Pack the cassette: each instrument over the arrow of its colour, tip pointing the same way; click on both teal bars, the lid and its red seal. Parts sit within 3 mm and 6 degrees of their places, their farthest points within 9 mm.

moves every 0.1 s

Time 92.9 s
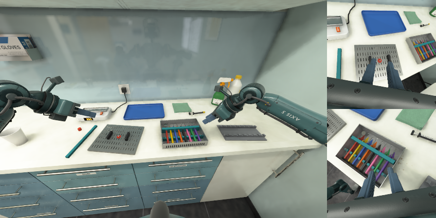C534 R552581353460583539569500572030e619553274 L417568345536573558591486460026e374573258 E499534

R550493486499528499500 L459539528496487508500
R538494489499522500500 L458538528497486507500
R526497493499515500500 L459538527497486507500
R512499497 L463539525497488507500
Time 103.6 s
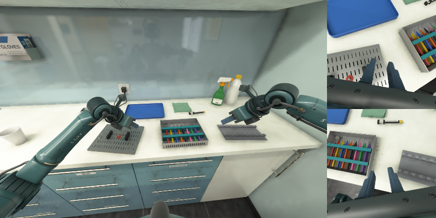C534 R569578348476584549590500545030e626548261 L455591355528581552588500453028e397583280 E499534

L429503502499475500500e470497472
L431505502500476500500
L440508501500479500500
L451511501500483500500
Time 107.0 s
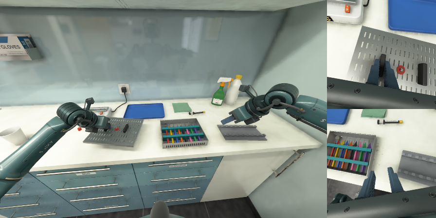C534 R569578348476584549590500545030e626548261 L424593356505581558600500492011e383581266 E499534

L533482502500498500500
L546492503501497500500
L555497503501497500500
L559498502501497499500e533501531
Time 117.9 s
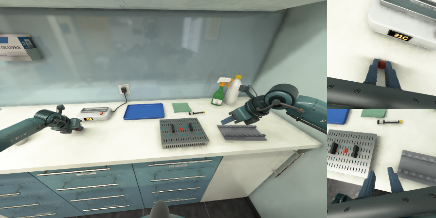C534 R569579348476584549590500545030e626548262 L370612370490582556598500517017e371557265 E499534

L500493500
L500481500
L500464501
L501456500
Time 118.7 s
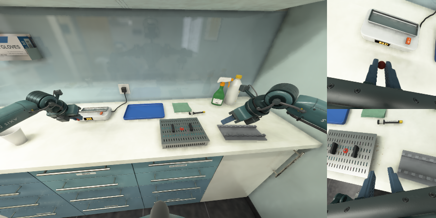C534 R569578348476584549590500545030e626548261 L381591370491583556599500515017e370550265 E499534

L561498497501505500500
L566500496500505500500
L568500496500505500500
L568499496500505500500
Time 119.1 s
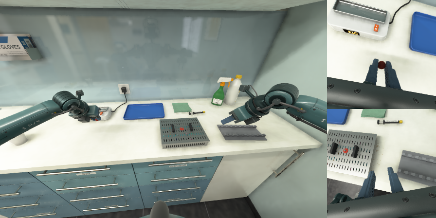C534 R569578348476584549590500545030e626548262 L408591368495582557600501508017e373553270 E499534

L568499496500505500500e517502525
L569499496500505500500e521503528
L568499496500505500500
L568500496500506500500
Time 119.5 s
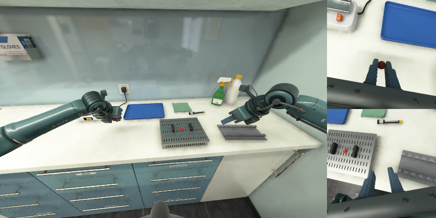C534 R569578348476584549590500544030e626548262 L437590366499582557600501501017e382554282 E499534

L568499496500506500500
L568499496500505500500
L568499497500505500500
L568499497501505500500
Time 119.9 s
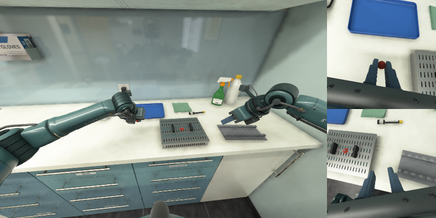C534 R569578348476584549590500544030e626548262 L465590365502582557600501494017e397557294 E499534

L567499496501505500500e545499525
L568499496500505500500
L569499496500506500500
L569499496500506499500
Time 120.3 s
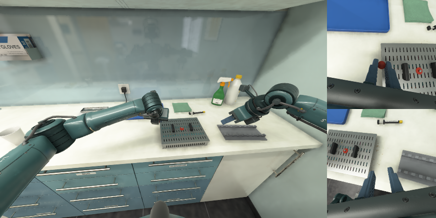C534 R569578348476584549590500544030e626548262 L494590363507582557599502486017e418556304 E499534

L566499496501505499500
L562499497501505500500
L552503497501504500500
L540506498500503500500
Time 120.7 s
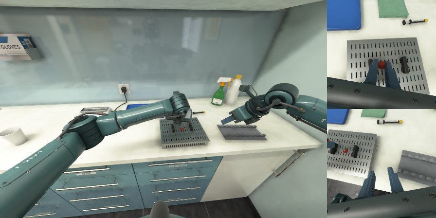C534 R569578348476584549590500544030e626548262 L517590362510582557598502480017e439556307 E499534

L523512499
L511515499
L503512499
hold
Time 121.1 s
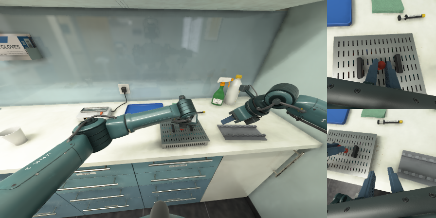C534 R569578348476584549590500545030e626548261 L522595362511582557598502479017e445557306 E499534

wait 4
L499500500
hold
hold
hold
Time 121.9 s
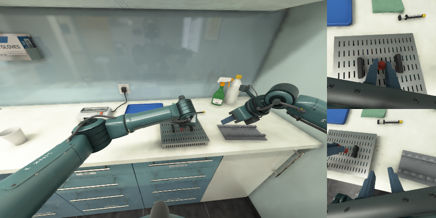C534 R569578348476584549590500545030e626548261 L522595362511582557598502479017e445558306 E499534

L500505500
L500510500499501499500
L500513500
L500512500499500499500
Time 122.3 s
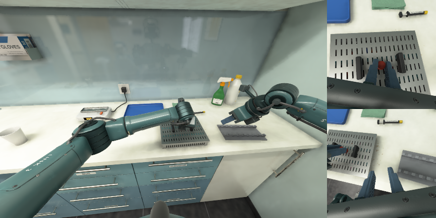C534 R569578348476584549590500545030e626548261 L522599362512582556598501478017e444559306 E499534

L500511500
L500512500
L500512500
L499515499
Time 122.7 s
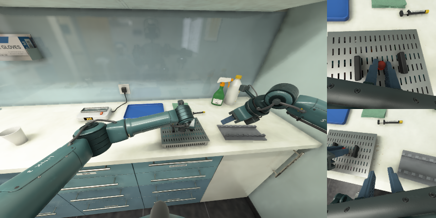C534 R569578348476583550590499545030e626548262 L522601362512581557598500479017e445561306 E499534

L499515499
L499514499
L499509499
L499503499
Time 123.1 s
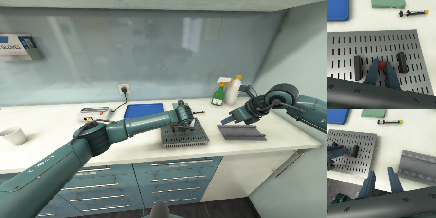C534 R569578348476584549590500545030e626548262 L522601362512581557598500479017e444561306 E499534

L499502499
hold
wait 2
L500500500500500500500
hold
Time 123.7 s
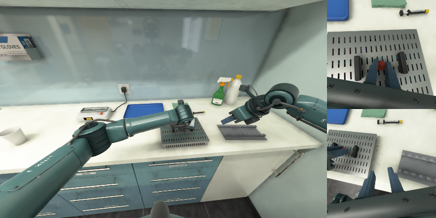C534 R569578348476584549590500545030e626548262 L522601362512582556598500478017e444561306 E499534

hold
hold
L500500500500500500527
hold
hold
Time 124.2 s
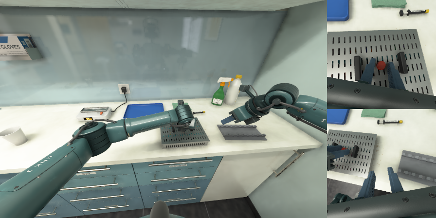C534 R569578348476584549590500545030e626548262 L522601362512582556598500478034e444561306 E499534

hold
hold
hold
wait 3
L500493500499500500500
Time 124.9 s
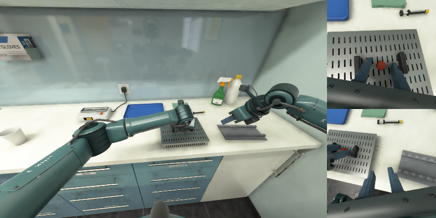C534 R569578348476584549590500545030e626548262 L522601362512582556598500478044e444561306 E499534

L499485499
L498472497
L496463494
L490461486
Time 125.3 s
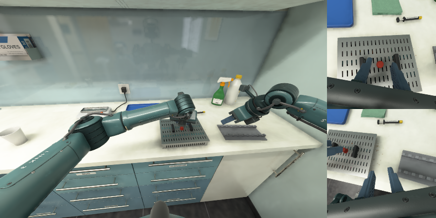C534 R569578348476584549590500545030e626548262 L521588360513582556598500478044e443556307 E499534

L483467476500500501500
L477474466
L474478460
L474482460
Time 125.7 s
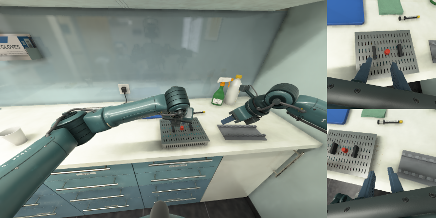C534 R569578348476584549590500545030e626548261 L512577346512582556598500478044e434552308 E499534

L475484463
L481488471
L486492479e489494499
L493496489e493492500
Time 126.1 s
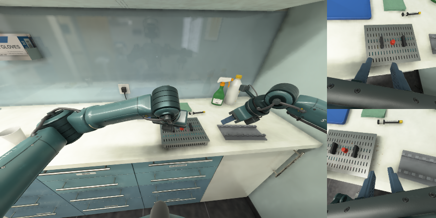C534 R569578348476584549590500545030e626548262 L504572335512582556598500478044e426550307 E499534

L497499496
hold
hold
L500500500
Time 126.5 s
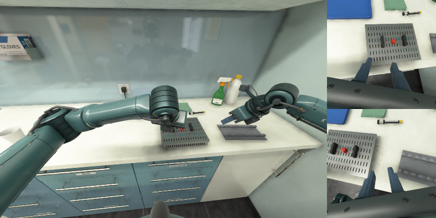C534 R569578348476584549590500545030e626548262 L504572334512582556598500478044e425549307 E499534

hold
hold
hold
hold
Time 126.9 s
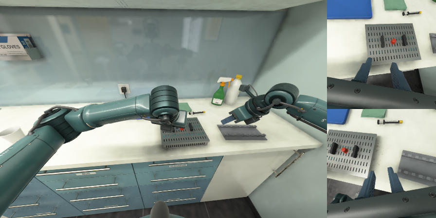C534 R569578348476584549590500545030e626548262 L504572334512582556598500478044e425549307 E499534

done
